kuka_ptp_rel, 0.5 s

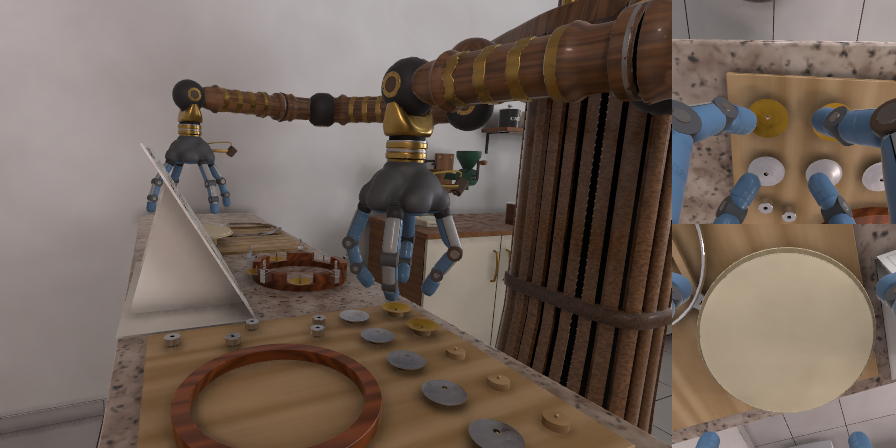R joints 52 90 -90 70 90 -89 -9, 800 -485 992, 0 0 -100, 89 45 0, 195, tips 0 -110 179, 109 0 179, 0 109 179, -109 0 179. L joints 50 84 -94 126 83 -90 35, 541 156 944, 0 -1 -100, -74 67 -1, 72, tips 0 46 179, 45 0 179, 0 -46 179, -46 0 178. Torso joints 302. Base. Camera 864 655 1121, -39 -91 -16, -92 39 3

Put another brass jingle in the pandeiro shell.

R: PTP_REL {A1 -0.07, A2 0.00, A3 -0.01, A4 -0.12, A5 0.01, A6 -0.02, A7 -0.05}
L: PTP_REL {A1 6.98, A2 -0.34, A3 -2.07, A4 2.68, A5 -1.90, A6 0.93, A7 -6.53}
L: GRIP(72.3)
